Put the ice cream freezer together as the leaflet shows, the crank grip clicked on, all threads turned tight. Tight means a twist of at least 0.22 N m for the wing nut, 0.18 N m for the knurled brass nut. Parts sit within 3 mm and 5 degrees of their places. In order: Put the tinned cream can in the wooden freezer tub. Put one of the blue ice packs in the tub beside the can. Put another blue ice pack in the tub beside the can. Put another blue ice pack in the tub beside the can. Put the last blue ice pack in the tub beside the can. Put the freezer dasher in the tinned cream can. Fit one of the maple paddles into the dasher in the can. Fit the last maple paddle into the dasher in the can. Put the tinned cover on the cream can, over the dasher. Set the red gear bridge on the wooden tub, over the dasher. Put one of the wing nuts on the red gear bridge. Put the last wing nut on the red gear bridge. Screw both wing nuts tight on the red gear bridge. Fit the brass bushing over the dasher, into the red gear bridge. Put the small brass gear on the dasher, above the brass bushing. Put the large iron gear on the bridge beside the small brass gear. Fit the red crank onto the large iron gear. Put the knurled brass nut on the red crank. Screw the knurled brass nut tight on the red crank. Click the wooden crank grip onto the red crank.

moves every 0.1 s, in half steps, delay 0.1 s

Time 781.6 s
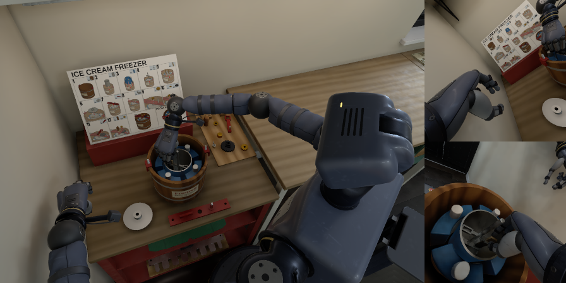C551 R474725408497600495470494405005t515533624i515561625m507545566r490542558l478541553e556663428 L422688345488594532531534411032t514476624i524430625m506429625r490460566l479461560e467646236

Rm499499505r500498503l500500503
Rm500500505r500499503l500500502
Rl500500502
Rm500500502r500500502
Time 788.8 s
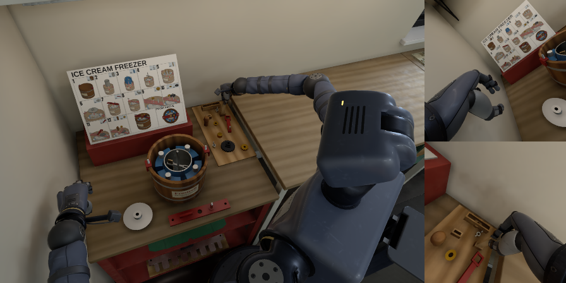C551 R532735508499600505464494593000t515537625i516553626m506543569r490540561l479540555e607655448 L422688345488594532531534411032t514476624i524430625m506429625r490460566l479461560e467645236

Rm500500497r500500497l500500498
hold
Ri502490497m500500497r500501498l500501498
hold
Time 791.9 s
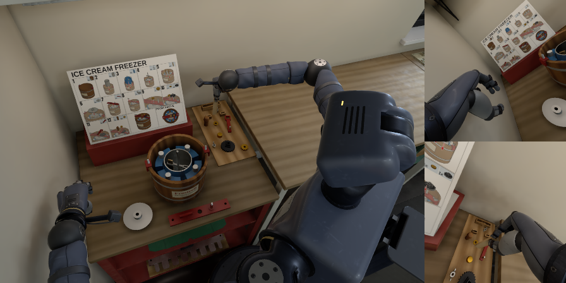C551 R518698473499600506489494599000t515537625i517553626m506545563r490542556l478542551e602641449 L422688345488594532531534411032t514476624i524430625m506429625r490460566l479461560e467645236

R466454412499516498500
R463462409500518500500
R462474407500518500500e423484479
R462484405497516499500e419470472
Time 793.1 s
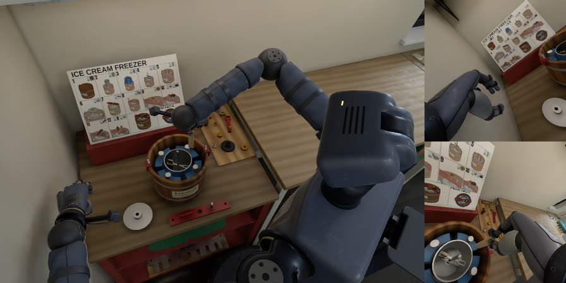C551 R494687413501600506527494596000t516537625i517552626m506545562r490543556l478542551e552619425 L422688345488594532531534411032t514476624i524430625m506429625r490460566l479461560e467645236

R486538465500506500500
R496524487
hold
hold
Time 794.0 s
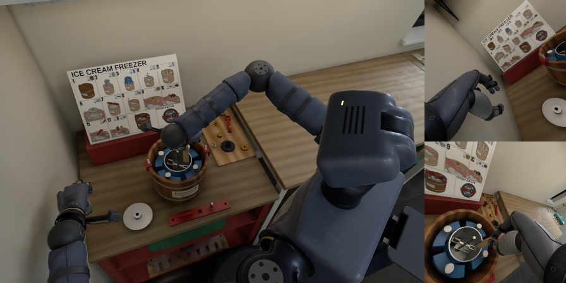C551 R490695404502600505532495594000t516537625i517552626m506545562r490543556l478542551e545625419 L422688345488594532531534411032t514476624i524430625m506429625r490460566l479461560e467645236

R503542508496498499500
R501542504
R500526500
hold
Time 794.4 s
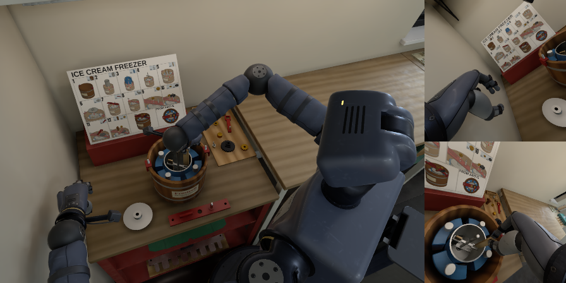C551 R490703405502600502531497595000t516537625i517552626m506545562r490543556l478542551e545630420 L422688345488594532531534411032t514476624i524430625m506429625r490460566l479461560e467645236

hold
hold
hold
hold
R501504502501498502500
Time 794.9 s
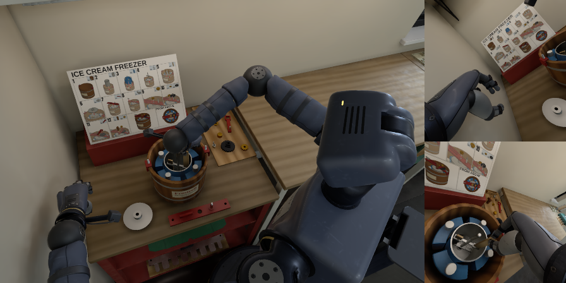C551 R490703405502600502531497595000t516537625i517552626m506545562r490543556l478542551e545630420 L422688345488594532531534411032t514476624i524430625m506429625r490460566l479461560e467645236

R501506502
R501508502
R500510500502500499500
R500510500
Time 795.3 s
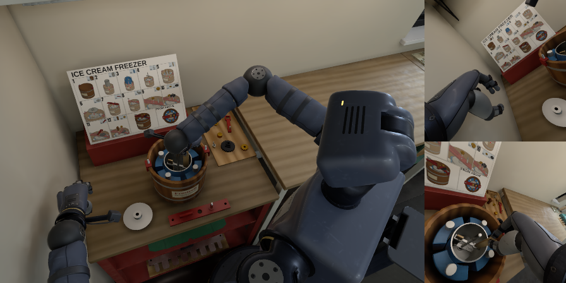C551 R490704405501600503530497595000t516537625i517552626m506545562r490543556l478542551e545631420 L422688345488594532531534411032t514476624i524430625m506429625r490460566l479461560e467645236

R500510500500500500500
hold
hold
hold
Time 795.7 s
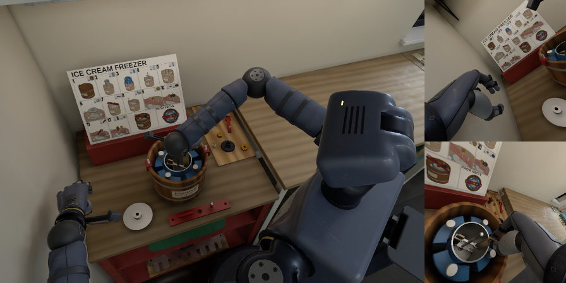C551 R490706405502600503530496595000t516537625i517552626m506545562r490543556l478542551e545632420 L422688345488594532531534411032t514476624i524430625m506429625r490460566l479461560e467645236

R500518500
R500536500e494518496
R500546500e494524496
R500546500e494522494
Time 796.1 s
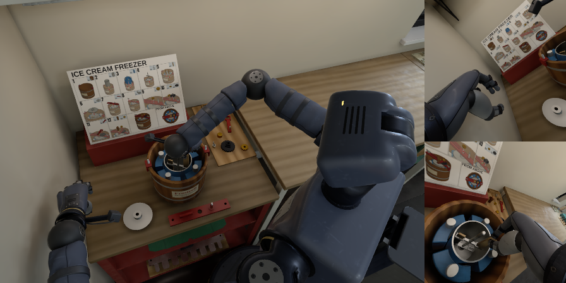C551 R490711405502600503530496595000t516536625i517552626m506545562r490543556l478542551e544635419 L422688345488594532531534411032t514476624i524430625m506429625r490460566l479461560e467645236

R502546499
R500542500
R500532500
R500522500t502512496i501493497
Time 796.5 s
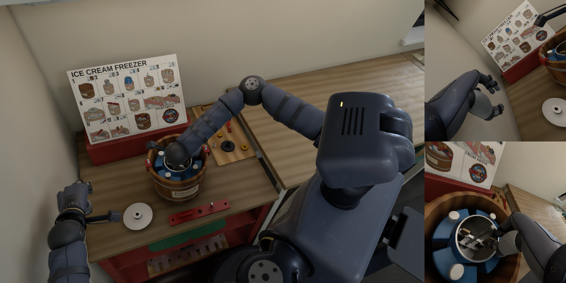C551 R490720405502600503530496595000t516536625i517552626m506545562r490543556l478542551e543639418 L422688345488594532531534411032t514476624i524430625m506429625r490460566l479461560e467645236

R500518500
R502516499
hold
R500502500
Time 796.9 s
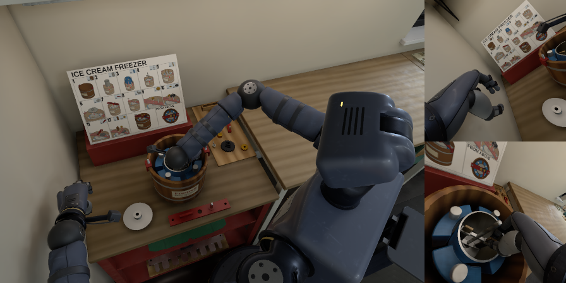C551 R490724405502600503530496595000t516536625i517552626m506545562r490543556l478542551e542642418 L422688345488594532531534411032t514476624i524430625m506429625r490460566l479461560e467645236

hold
hold
R500500500500486500500
R500498500500472500500
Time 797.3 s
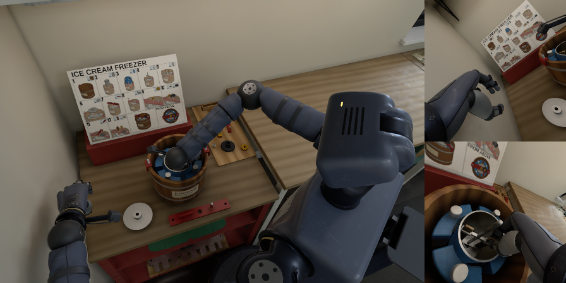C551 R490725405501600503529496596000t516536625i517552626m506545562r490543556l478542551e542643418 L422688345488594532531534411032t514476624i524430625m506429625r490460566l479461560e467645236

R503498503500466500500
R503498508500466500500
R503500508500466500500e522500526
R501500508500466500500e522504528
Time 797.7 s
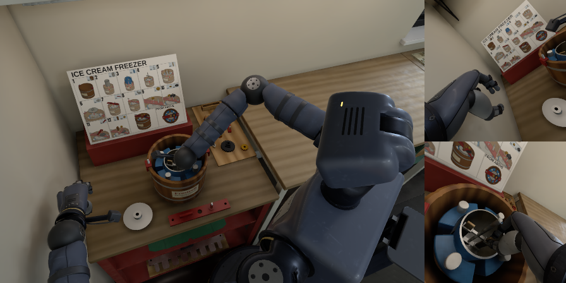C551 R490725406501600504505496600000t516536625i517552626m506545562r490543556l478542551e545640421 L422688345488594532531534411032t514476624i524430625m506429625r490460566l479461560e467645236

R501500508500466500500e524506528
R499500511500466500500e529510528 Le500500500
R499500511500468500500e528508526
R499498511500468500500e525492523
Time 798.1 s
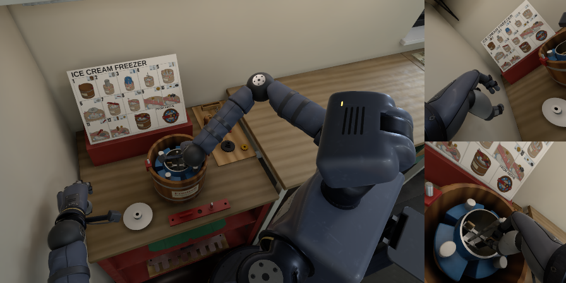C551 R490725408500600504479496598000t516536625i517552626m506545562r490543556l478542551e550642427 L422688345488594533531535411032t514476624i524430625m506429625r490460566l479461560e467645236

R499500509500466500500
R499500509500468500500
R499498504501480502500
hold
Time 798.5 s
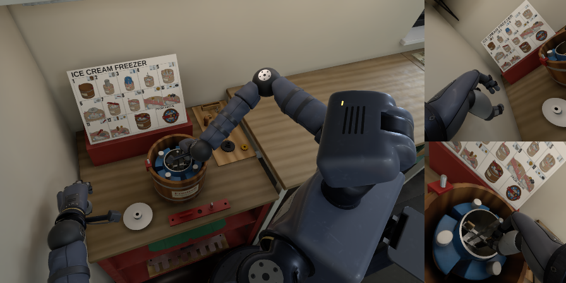C551 R490725410499600504457496590000t516536625i517552626m506545562r490543556l478542551e555640431 L422688345488594532531534411032t514476624i524430625m506429625r490460566l479461560e467645236

R501500502500500500500
hold
hold
R500500500
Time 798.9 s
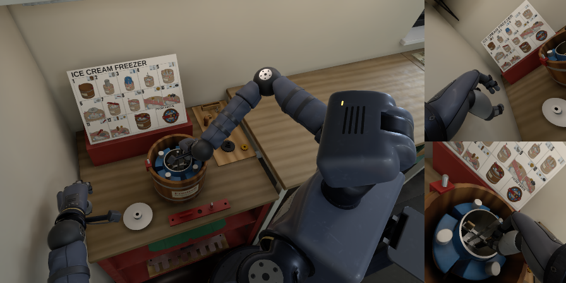C551 R490725410499600504456496590000t516536625i517552626m506545562r490543556l478542551e556640432 L422688345488594532531534411032t514476624i524430625m506429625r490460566l479461560e467645236

hold
Rt501509497i501495498
Rt500503499i500498500
Rt500499500i500501500
Rt500498500i499503501
Rt500498500i499504501
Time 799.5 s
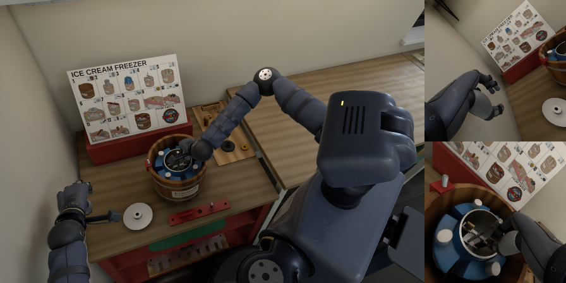C551 R490725410499600504457496590000t516534625i517552626m506545562r490543556l478542551e556640432 L422688345488594532531534411032t514476624i524430625m506429625r490460566l479461560e467645236

Rt500497500i499506501
Rt500494500i499510500m500499505r500498503l501498502
Rt500498499i499508499m500498507r500498506l500499503
Rt499501500i499505499m500497505r500499504l501498506
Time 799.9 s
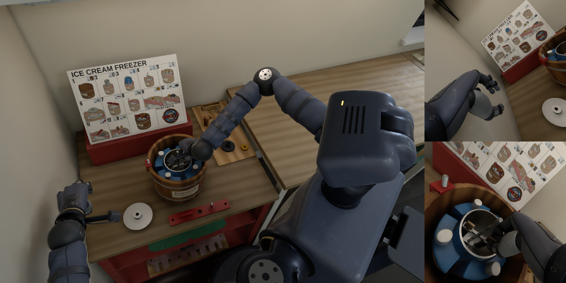C551 R490725410499600504456496590007t516530625i516559627m506545565r490542558l478541552e556640432 L422688345488594532531534411032t514476624i524430625m506429625r490460566l479461560e467645236

Rm500500504r500500503l500499503
Rm500501504r500500502l501498503 L503500503i500501500
Rt500501500l500499503 L520504514497506499500t501496499i500503499m500503499r500500499l500500499
Rm500500502r500500502 L539508527496512499500t501500500i500501500m501500500r500501500l499500500
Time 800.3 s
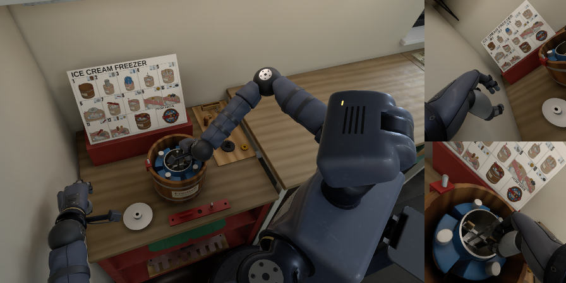C551 R490725410499600504456496590007t515532625i515562626m506544572r490541562l479539557e556640432 L423689346489594532530534411030t515476624i524431625m506430625r490460566l479461559e466645236

Rm500500502r500500502 L559510543493518498500t501495499i500503499m500503499r500500499l500500499
R500496500r500500502l500500501 L573512554491522497500t501490498i500505499m500504499r500500497l500500498
R500474500r500500502 L579514560491524497500t501486497i499507499m500507498l501499497
R501450502 L579516560491524497500t499504501i500497501m500499501r500500501l500500501
